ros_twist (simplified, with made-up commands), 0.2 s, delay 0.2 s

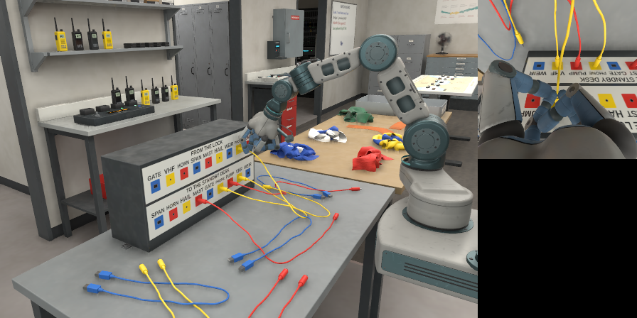R 667 -97 184, 51 -1 -86, 61 70 36, 19, tips 0 -25 127, -23 0 99, 0 14 154, -14 0 155. Base. Camera -8 963 571, 54 -78 -31, -83 -56 -2

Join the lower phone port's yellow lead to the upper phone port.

twist: {linear: {x: 0.000, y: 0.000, z: 0.000}, angular: {x: 0.00, y: 0.00, z: 0.00}}
gripper: {position: 0.031}
thumb: {thumb_x: 0.000, thumb_y: 0.000, thumb_z: 0.000}
index: {index_x: 0.000, index_y: 0.000, index_z: 0.000}
middle: {middle_x: 0.000, middle_y: 0.014, middle_z: -0.010}
ring: {ring_x: -0.016, ring_y: 0.000, ring_z: -0.004}
cmd_vel: {linear: {x: 0.000, y: 0.000}, angular: {z: 0.00}}
